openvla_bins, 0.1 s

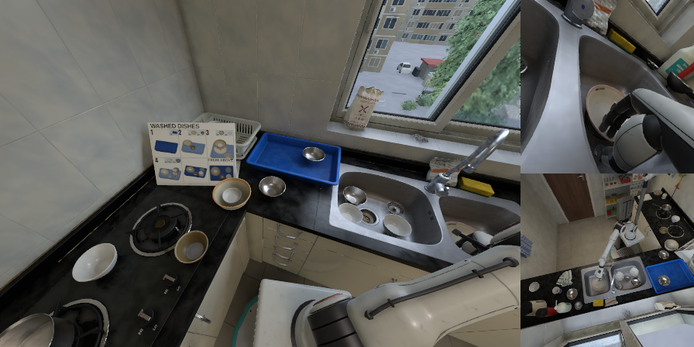R 856 342 750, 7 67 74, 82 -46 34, 25, tips 22 43 176, 34 90 178, 9 90 178, -14 57 94, -30 56 85. Base. Camera 1480, 0 -71 -71

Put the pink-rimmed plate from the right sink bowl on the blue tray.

128 128 128 128 128 128 35 128 130 128 128 126 128 128 131 127 128 128 128 128 128 128 128 128 128
